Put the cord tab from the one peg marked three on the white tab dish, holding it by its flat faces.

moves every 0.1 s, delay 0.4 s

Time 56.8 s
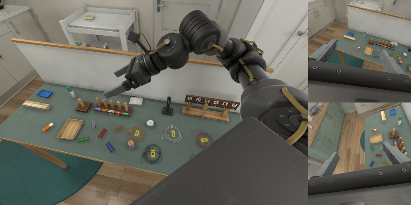C549 R468579337413550497505516599110e576570361 L349563258490536593599513506110e372576143 E467550

L501500498 B522499472
R500499498 B518499478
B514499483
L500499497 B511499487
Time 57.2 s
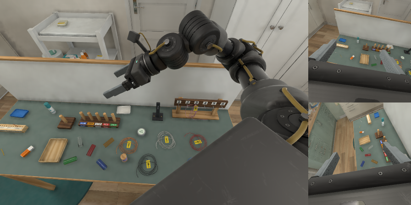C549 R467579337413550497505516599110e577571361 L349563258490536593599513506110e371576145 E467550

B506499492
hold
hold
hold
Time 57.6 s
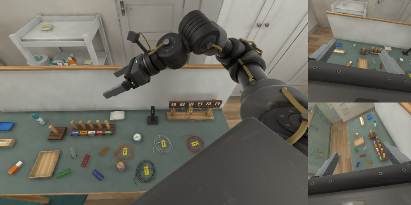C549 R467579337413550497505516599110e577570361 L349563258490536593599513506110e370577147 E467550

hold
hold
hold
hold
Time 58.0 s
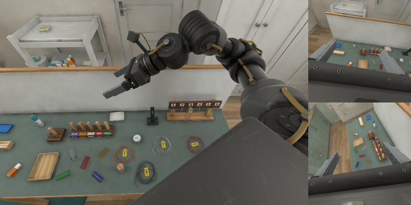C549 R467579337413550497505516599110e577571361 L349562258490536593599513506110e369577148 E467550

hold
hold
hold
R501501501500500500460 B500500500
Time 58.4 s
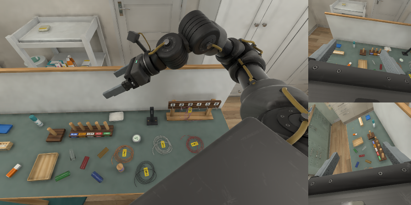C549 R467579337413550497505516599110e577570361 L349563258490536593599513506110e369577148 E467550

R507509506500500501460
R516518511500501501460
R526529516501502502460
R534535518501503504460
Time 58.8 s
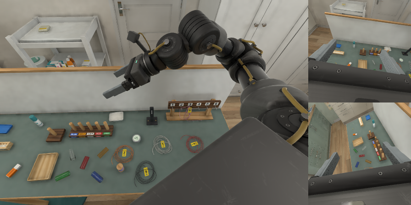C549 R467579337413550497505516599110e577570361 L349562258490536593599513506110e369577148 E467550

R538540518501504505460
R540540517501505505460
R540540515502505505470
R539538513502505505500
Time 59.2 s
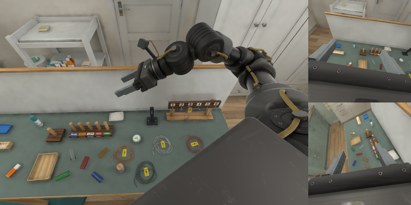C549 R474587342412548499507515599067e588576357 L349563258490536593599513506110e370577148 E467550

R540538511502505505500
R541539510501505506500
R542538509501505506500
R542538509502506506500
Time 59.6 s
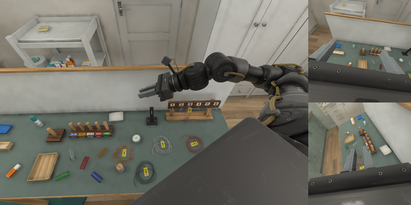C549 R488601347410543504511514598017e612580340 L349562258490536593599513505110e369577148 E467550

R542538508502506506500
R542538508502506507500
R542538508502506507500
R543538507502506507500
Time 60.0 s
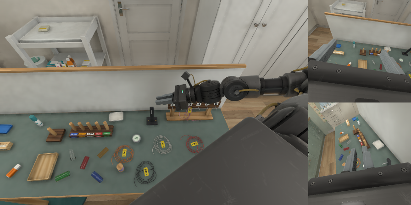C549 R507618352407535512517513598016e627571328 L349562258490536593599513506110e369577148 E467550

R542537507502507507500
R541537508502507507500
R541538510502507508500e500534483
R541538511501507508500
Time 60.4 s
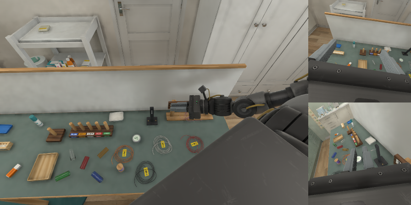C549 R524634355406526520524512596016e631569324 L349563258490536593599513506110e369577148 E467550

R539538512501507508500
R538538513502507508500
R534535513502507507500
R528529512501506506500
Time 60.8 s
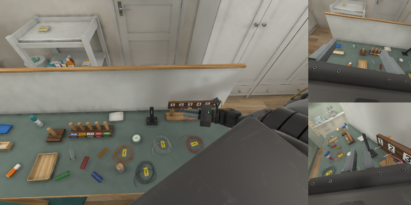C549 R542649358406516529531512594016e632579318 L349562258490536593599513506110e369577148 E467550

R520522511501505505500
R513516509500504504500
R506508506
hold
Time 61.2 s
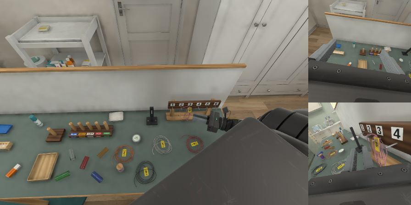C549 R557663363407506537538513592016e628597308 L349562258490536593599513506110e369577148 E467550

hold
hold
hold
R499500506
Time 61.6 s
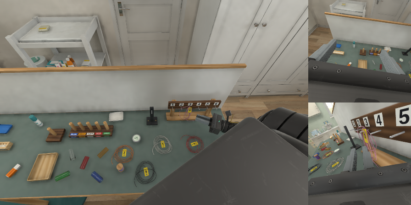C549 R562669365409502541541514590016e624608302 L349562258490536593599513506110e369577148 E467550

R497500511
R495500516
R493500517
R489500515501501500500
R485500511
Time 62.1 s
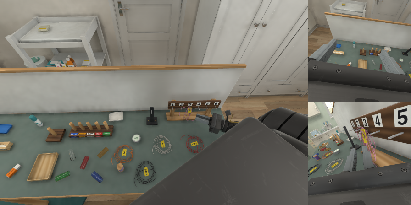C549 R562669367409502541541514590016e623608302 L349562258490536593599513506110e369577148 E467550

R485499505
R487499502
R491500500
R493500500
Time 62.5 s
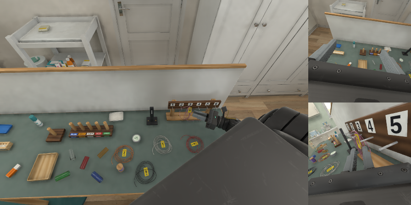C549 R559669372409502542541514590016e620610305 L349562258490536593599513506110e369577148 E467550

hold
hold
R500500500
R500500500500500500484
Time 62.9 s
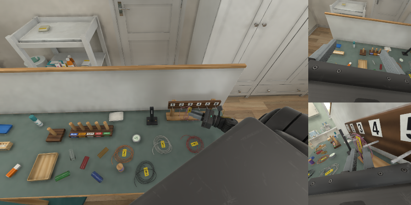C549 R554669374409501542542514590016e619610307 L349562258490536593599513506110e369577148 E467550

hold
hold
hold
hold
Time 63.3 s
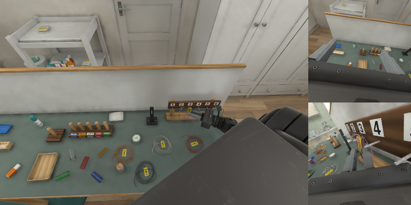C549 R553669374409502542542514590016e619610307 L349562258490536593599513506110e369577148 E467550

hold
hold
hold
hold
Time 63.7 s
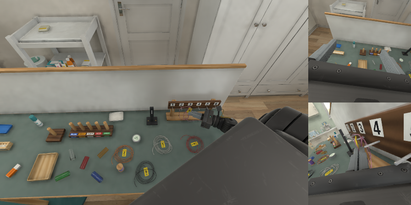C549 R553669374409502542542514590001e619610307 L349562258490536593599513506110e369577148 E467550

hold
hold
hold
hold
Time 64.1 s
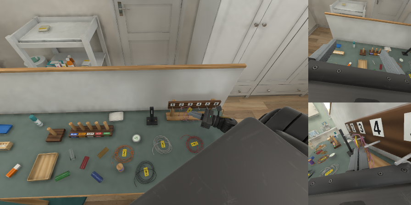C549 R553669374409502542542514590001e619610307 L349562258490536593599513506110e369577148 E467550

hold
hold
hold
hold
